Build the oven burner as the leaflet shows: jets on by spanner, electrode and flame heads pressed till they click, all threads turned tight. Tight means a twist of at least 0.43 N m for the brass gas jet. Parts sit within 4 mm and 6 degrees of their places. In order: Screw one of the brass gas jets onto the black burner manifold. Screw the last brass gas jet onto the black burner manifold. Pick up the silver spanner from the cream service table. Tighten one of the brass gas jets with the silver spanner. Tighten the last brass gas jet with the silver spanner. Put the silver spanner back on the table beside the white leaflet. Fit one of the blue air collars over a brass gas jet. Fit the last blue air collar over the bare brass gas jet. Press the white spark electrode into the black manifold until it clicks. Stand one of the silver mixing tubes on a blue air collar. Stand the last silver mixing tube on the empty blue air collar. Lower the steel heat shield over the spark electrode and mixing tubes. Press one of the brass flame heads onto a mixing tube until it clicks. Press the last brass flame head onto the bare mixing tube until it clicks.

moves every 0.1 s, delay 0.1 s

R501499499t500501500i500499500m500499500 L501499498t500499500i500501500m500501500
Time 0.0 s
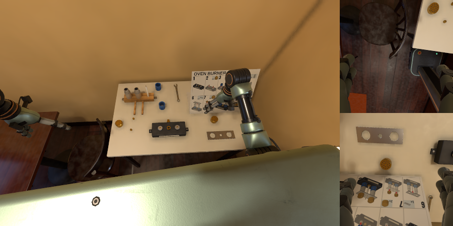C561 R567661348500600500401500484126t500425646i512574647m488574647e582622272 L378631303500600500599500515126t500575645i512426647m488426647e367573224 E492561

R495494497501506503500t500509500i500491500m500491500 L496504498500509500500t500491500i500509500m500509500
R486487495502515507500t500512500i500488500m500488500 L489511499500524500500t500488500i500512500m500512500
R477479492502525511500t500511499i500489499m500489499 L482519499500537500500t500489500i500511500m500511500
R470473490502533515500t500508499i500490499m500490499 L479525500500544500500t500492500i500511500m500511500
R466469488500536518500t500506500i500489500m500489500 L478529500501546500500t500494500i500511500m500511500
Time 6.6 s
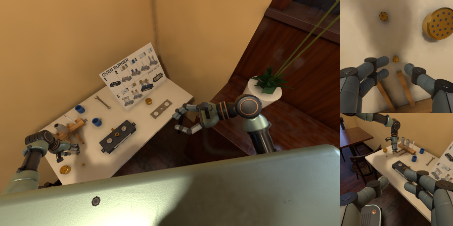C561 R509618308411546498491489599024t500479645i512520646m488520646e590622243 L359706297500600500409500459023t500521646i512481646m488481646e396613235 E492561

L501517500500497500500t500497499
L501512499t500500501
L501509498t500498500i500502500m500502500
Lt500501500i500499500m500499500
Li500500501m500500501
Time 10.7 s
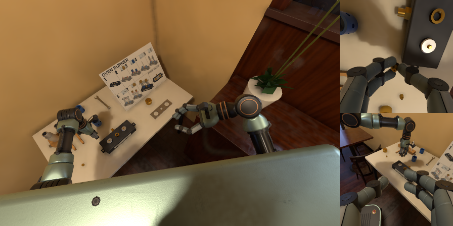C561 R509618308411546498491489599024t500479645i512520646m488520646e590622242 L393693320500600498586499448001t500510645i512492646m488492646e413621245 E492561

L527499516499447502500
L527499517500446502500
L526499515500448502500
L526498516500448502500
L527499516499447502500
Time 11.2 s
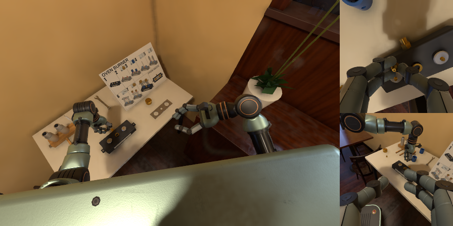C561 R509618308411546498491489599024t500479645i512520646m488520646e590622242 L406693329500600497593502538001t500510645i512492646m488492646e423623253 E492561

L526499516500448502500
L526499516500448502500
L523499514500452502500
L520499512500458502500
L516499509500467502500
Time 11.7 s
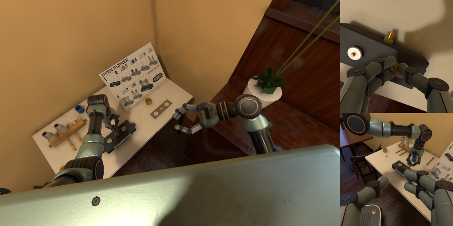C561 R509618308411546498491489599024t500479645i512520646m488520646e590622242 L420693338500600495523505597001t500510645i512492646m488492646e434621263 E492561

L511499506500478501500
L505499502500489500500
hold
hold
hold
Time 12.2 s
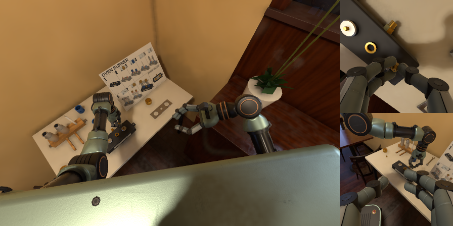C561 R509618307411546498491489599024t500479645i512520646m488520646e590622242 L423692340500600495502505600001t500510645i512492646m488492646e436620265 E492561

hold
hold
L499500499
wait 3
L506499495
L511499491
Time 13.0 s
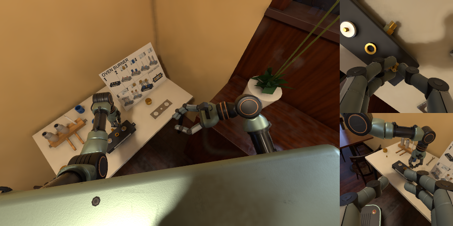C561 R509618308411546498491489599024t500479645i512520646m488520646e590622242 L423693340500600495503505600001t500510645i512492646m488492646e435620265 E492561

L513499490
L510499492
L506500494
hold
hold
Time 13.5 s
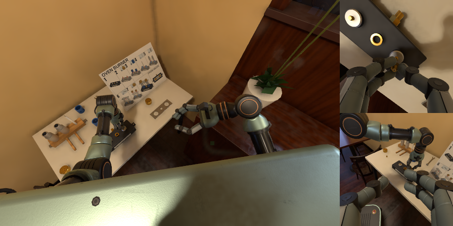C561 R509618308411546498491489599024t500479645i512520646m488520646e590622242 L427693336500600495503505600001t500510645i512492646m488492646e439622261 E492561

hold
L500507500
L500514500
L500514499
L499510499
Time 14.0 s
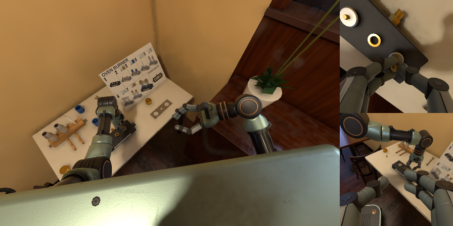C561 R509618308411546498491489599024t500479645i512520646m488520646e590622242 L427697337500600495503505600001t500510645i512492646m488492646e439622262 E492561

L499508499
L500507499
L500504499
hold
hold
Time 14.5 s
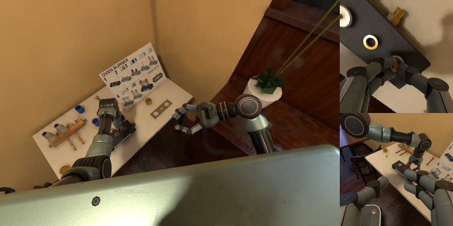C561 R509618308411546498491489599024t500479645i512520646m488520646e590622242 L427700337500600495503505600001t500510645i512492646m488492646e438621263 E492561

hold
L501501498500524500500i500506498m500506498
L501501498500547500500i500507497
L501501497500559500500t500492497i500506498
L501501497500561500500
L501501497500560500500
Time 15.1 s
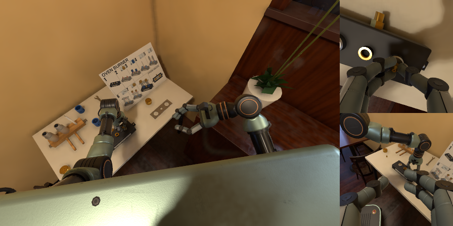C561 R509618308411546498491489599024t500479645i512520646m488520646e590622242 L428700337498600496552505585001t500510645i512492646m488492646e440622262 E492561

L500501497500561500500
L499501496500562500500
L499501496500562500500
L498501497500561500500
L498501497500562500500
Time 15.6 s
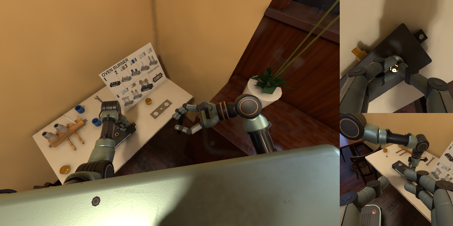C561 R509618308411546498491489599024t500479645i512520646m488520646e590622242 L428700336495600500600505497001t500510645i512492646m488492646e441623259 E492561

L497501497500561500500
L497501498500561500500
L497501498500560500500
L497501499500560500500
L497501499500561500500
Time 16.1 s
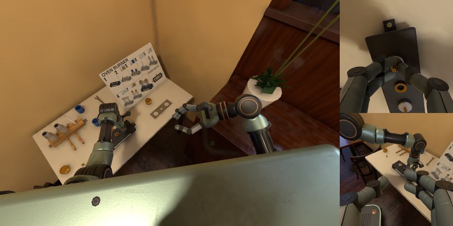C561 R509618308411546498491489599024t500479645i512520646m488520646e590622243 L427700335498600504545505411001t500510645i512492646m488492646e440624256 E492561

L497501500500560500500
L497501500500560500500
L497500501500561500500
L497500501500561500500
L498501502500562500500
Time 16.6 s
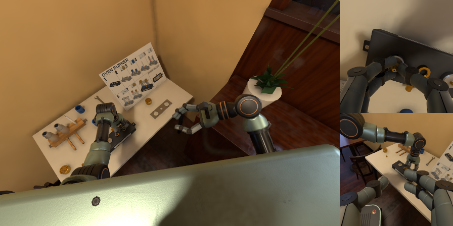C561 R509618308411546498491489599024t500479645i512520646m488520646e590622243 L427700336503600504445505417001t500510645i512492646m488492646e437624257 E492561

L499501502500562500500
L499500502500561500500
L500500502500560500500
L500500502500560500500
L501501501500562500500
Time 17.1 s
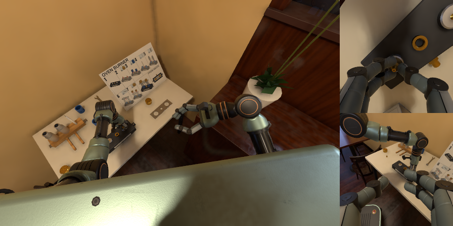C561 R509618308411546498491489599024t500479645i512520646m488520646e590622243 L426700336504600499400505507001t500510645i512492646m488492646e436622261 E492561

L501500501500561500500
L502500500500561500500
L502501500500557500500
L501501499500538500500
L501500499t500494498i500505498m500504498
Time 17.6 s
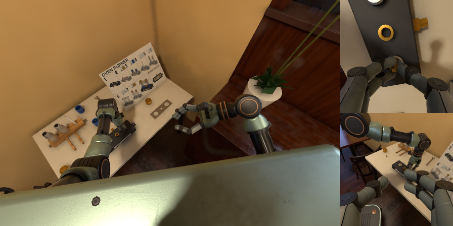C561 R509618308411546498491489599024t500479645i512520646m488520646e590622242 L427700337501600495465505593000t500510645i512492646m488492646e438621263 E492561

Lt500498499i500502499m500502499
Lt500501500i500499500m500499500
Lt500502500i500498500m500498500
Lt500503500i500497500m500497500
Lt500504500i500496500m500496500
Lt500506500i500493500m500492500
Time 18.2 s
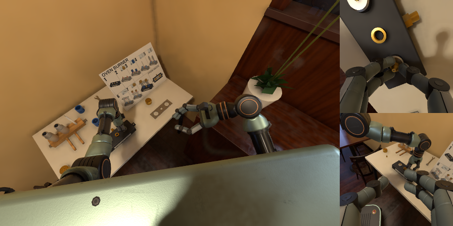C561 R509618308411546498491489599024t500479645i512520646m488520646e590622242 L427701337501600495470505595005t500512645i512490647m488490646e438621263 E492561

Lt500504500i500493500m500494500
Li500496500
Li500499500m500499500
L499499499500497500500
L499499499501476500500
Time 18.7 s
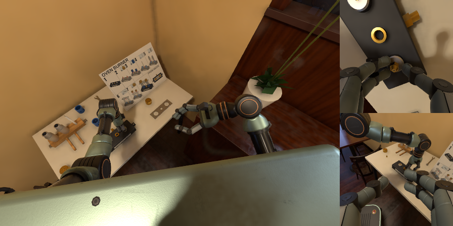C561 R509618308411546498491489599024t500479645i512520646m488520646e590622242 L427701337501600495470505595017t500517645i512483647m488483646e438621263 E492561

L498499499501454500500
L498499498501441500500
L498499498501439500500
L499500497500438501500
L499499498500438501500
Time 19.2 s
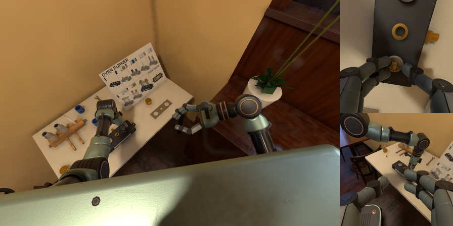C561 R509618308411546498491489599024t500479645i512520646m488520646e590622242 L426701336503600498413504550017t500517645i512483647m488483646e437622261 E492561

L500499498500439500500
L500499497501440500500
L500499497500441501500
L501499497500441501500
L501499498500442500500
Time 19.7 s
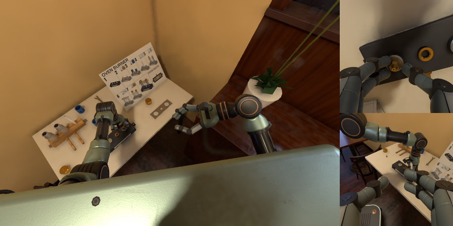C561 R509618308411546498491489599024t500479645i512520646m488520646e590622242 L426701336502600501415502447017t500517645i512483647m488483646e437623258 E492561

L501499498500442500500
L501499499500442500500
L502499498500442500500
L502499499500442500500
L501499499499441500500
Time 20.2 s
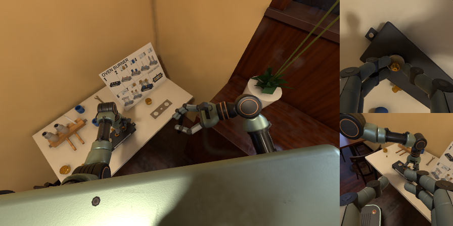C561 R509618308411546498491489599024t500479645i512520646m488520646e590622242 L427701335500600502502502400017t500517645i512483647m488483646e439624257 E492561

L501499500499440500500
L501499500500440500500
L501499500500441500500
L501499500500440500500
L501499500500439500500
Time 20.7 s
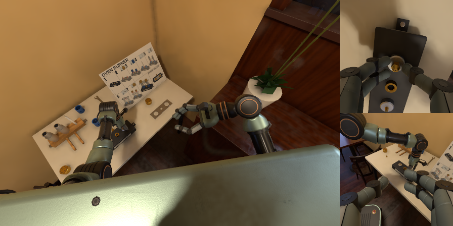C561 R509618308411546498491489599024t500479645i512520646m488520646e590622242 L427701335499600500588501452017t500517645i512483647m488483646e439623259 E492561

L500499500501439500500
L500499501501439500500
L499499501501438499500
L499499501501448499500
L499499500500472500500
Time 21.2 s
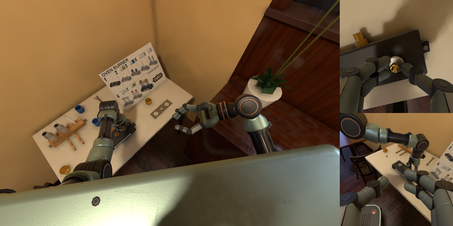C561 R509618308411546498491489599024t500479645i512520646m488520646e590622242 L428700336500600500578500563017t500517645i512483647m488483646e439623260 E492561

hold
hold
hold
Lt500496500i500505500m500504500
hold
Lt500496500i500505500m500504500
